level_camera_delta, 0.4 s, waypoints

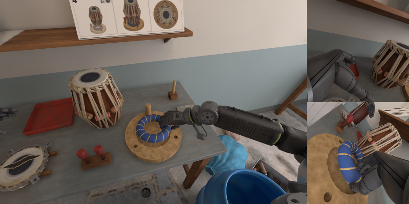R 62 485 352, -23 94 25, -96 -26 9, 29, tips 12 19 104, 18 59 106, 3 60 105, -10 60 102, -23 56 92. L -471 332 268, 75 57 33, 40 0 -91, 81, tips 12 11 103, 18 -87 105, 3 -89 106, -11 -90 102, -23 -88 86. Base. Head -14 43. Camera 1280, 0 68 73, 100 0 0

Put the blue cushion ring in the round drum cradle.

R500524499500500500485t500507499i499495499m500498500r500499500l500500500 L500500500t500500500i500498500m500500500l500500500 B500500500
